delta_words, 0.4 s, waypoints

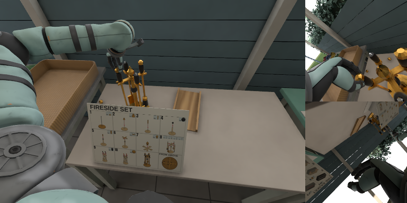R 598 383 50, 73 2 68, -68 5 73, 16, tips 13 25 105, 20 54 105, 6 53 105. L -169 361 531, 0 100 0, 73 0 -69, 17, tips 13 -24 104, 20 -54 105, 6 -54 106. Base. Head 32 44. Camera 701, -3 74 68, 100 4 0

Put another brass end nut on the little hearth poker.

R right 0 tipaway 1 close 1t500500500i500500500m500500500 L down 2 close 15t501484495i499508498m500509497 B500500500 E499500
